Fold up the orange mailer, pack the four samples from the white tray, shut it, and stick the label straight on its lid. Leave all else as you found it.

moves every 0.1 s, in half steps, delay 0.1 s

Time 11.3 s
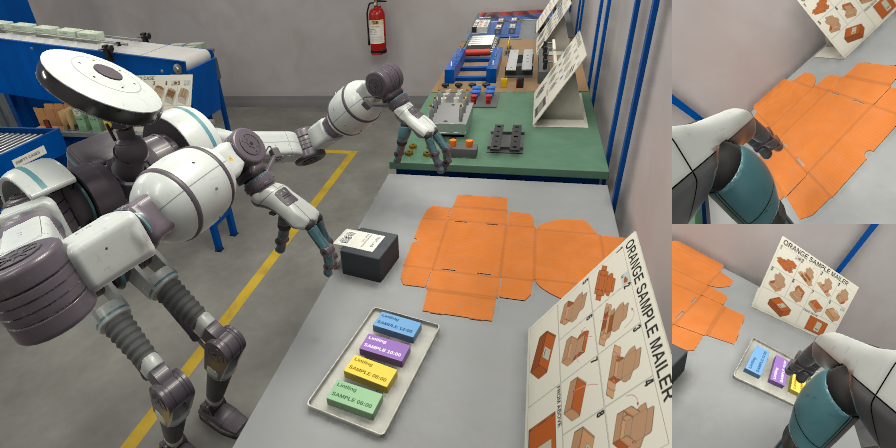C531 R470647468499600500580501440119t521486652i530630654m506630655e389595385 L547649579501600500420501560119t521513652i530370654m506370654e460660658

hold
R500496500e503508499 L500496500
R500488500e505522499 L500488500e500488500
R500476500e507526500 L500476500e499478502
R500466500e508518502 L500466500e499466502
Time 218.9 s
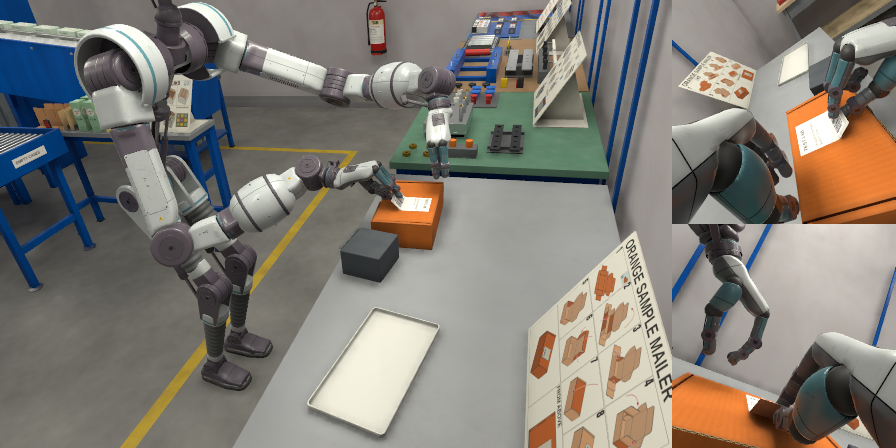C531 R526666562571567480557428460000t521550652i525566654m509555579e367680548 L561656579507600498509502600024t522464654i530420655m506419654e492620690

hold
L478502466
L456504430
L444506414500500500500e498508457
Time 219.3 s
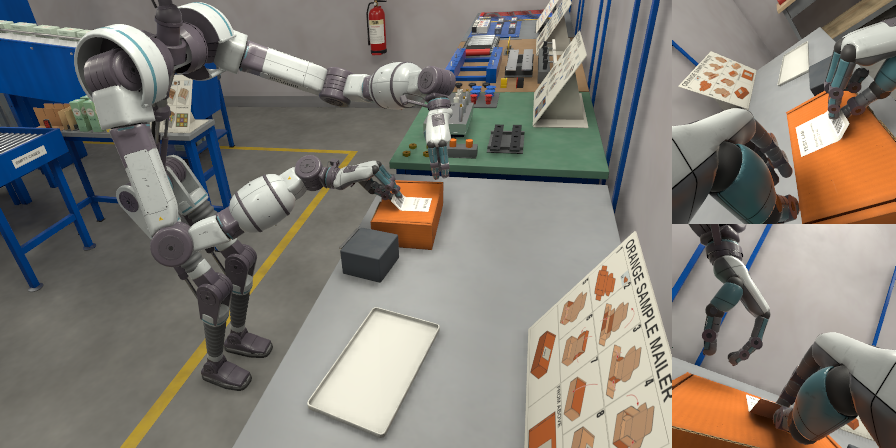C531 R526666562571567480557428460000t521550652i525566654m509555579e367680548 L558656575507600497509502600024t522464654i530420655m506420654e492621686

L447508417e498506460
L453524435
L459544452
L477552477
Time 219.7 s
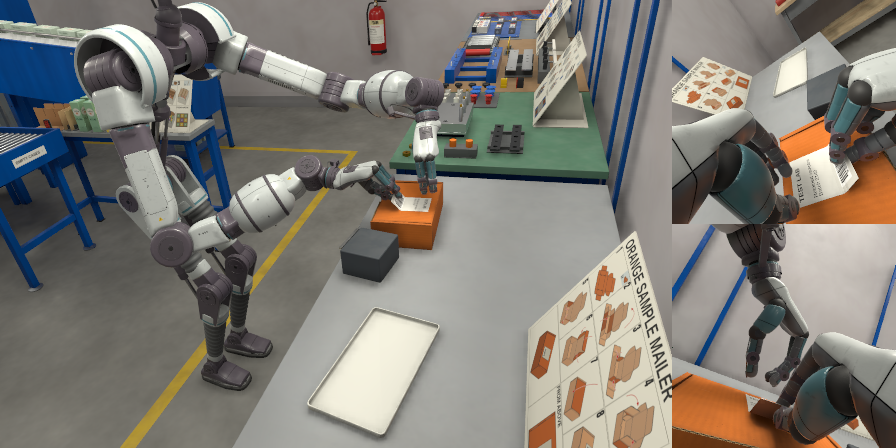C531 R526666562571567480557428460000t521550652i525566654m509555579e367680548 L547660559507600498509501600024t522464654i530420655m506420654e490624678

L492550493
L500534500
Lt499500500
L500506500
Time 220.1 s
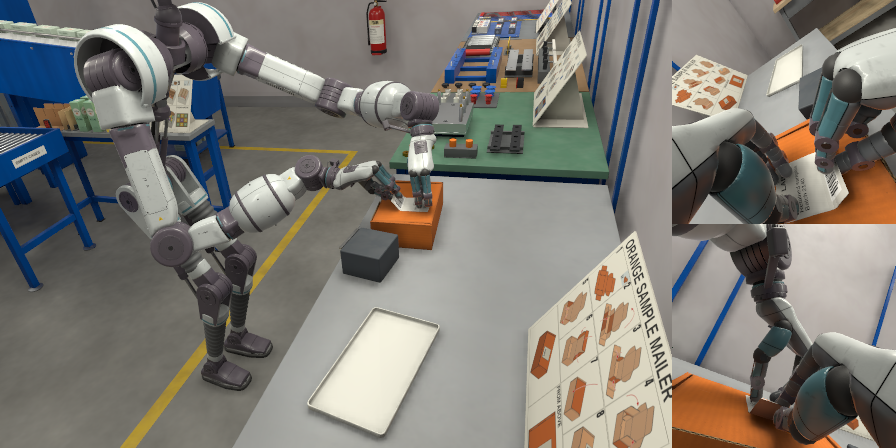C531 R526666562571567480557428460000t521550652i525566654m509555579e367680548 L545666556507600498509502600025t522465653i530420654m506419654e489626677

R503500499 L499488502
L496478502
L491476504
L471490510
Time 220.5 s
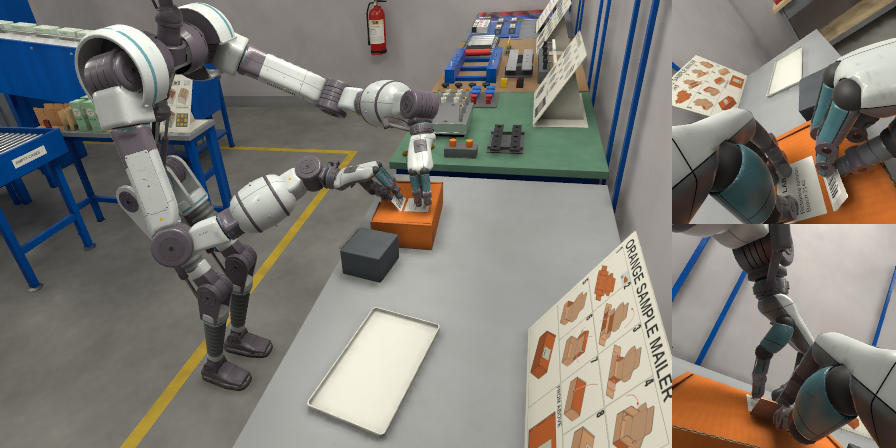C531 R527666562571567480557428460000t521550652i525566654m509555579e367680548 L545663557507600498509502600025t521465653i530420654m506419654e490625679

L454504515
L468526511
L489540503
L500534500
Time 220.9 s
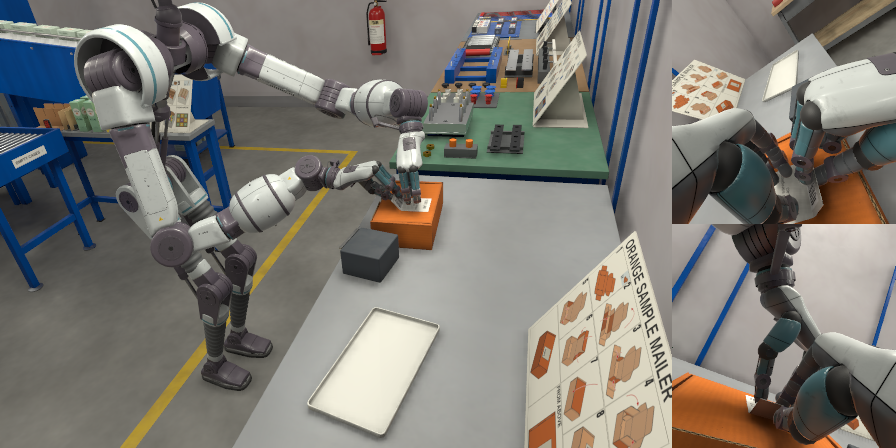C531 R526666562571567480557428460000t521550652i525566654m509555579e367680548 L538665559507600497509502600025t521465653i530420654m506420654e487629683

L500526500
L500526500
hold
hold
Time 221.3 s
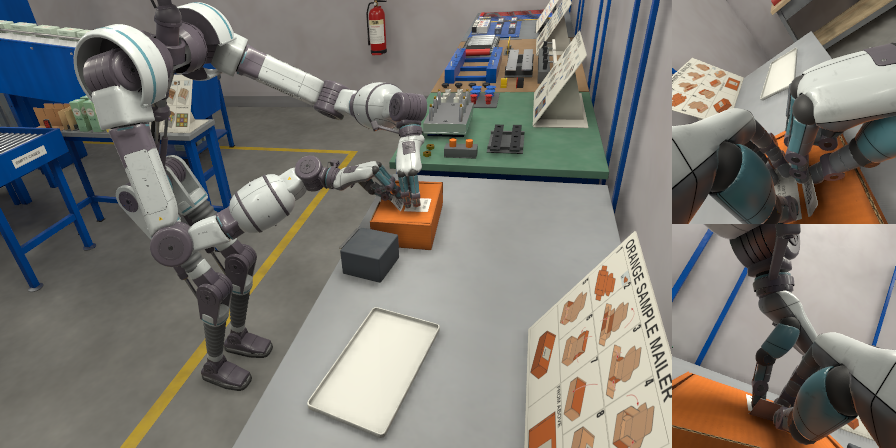C531 R526666562571567480557428460000t521550652i525566654m509555579e367680548 L538666559507600498509501600025t521465653i530420654m506419654e487629683

Rt501505499i501495499 Lt501499500
R500496500t500499500i500499500
R501494498i500501500
Re503496490
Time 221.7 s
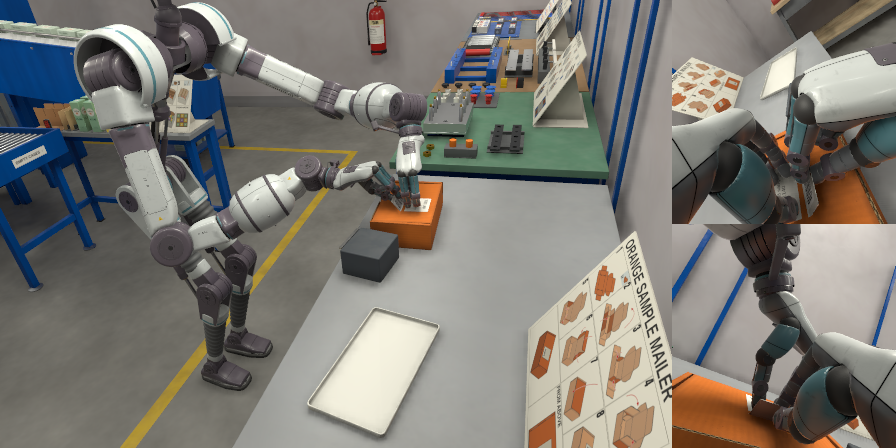C531 R526666562571567480557428460000t521548653i525565655m509555579e367680548 L538666559507600498509501600025t521465653i530420654m506419654e487629683

R500496500t501501500i500502500 Li500499501
R500496500t500500499i499502500
R500494500t500497499i499506500m500500501
Rt501492499i499510500m500499506 Lt501498500i501498501
